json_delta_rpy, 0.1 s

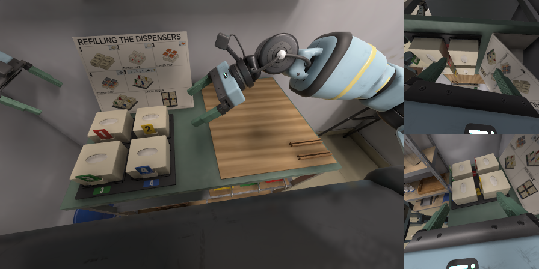R 458 -27 1052, 0 83 -56, 100 0 0, 110. L 592 428 1026, 0 -57 -82, 98 -15 10, 110. Base. Head -8 55. Camera 184 -10 1304, 57 -8 -82, -14 -99 0

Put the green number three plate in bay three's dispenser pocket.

{"done": true}
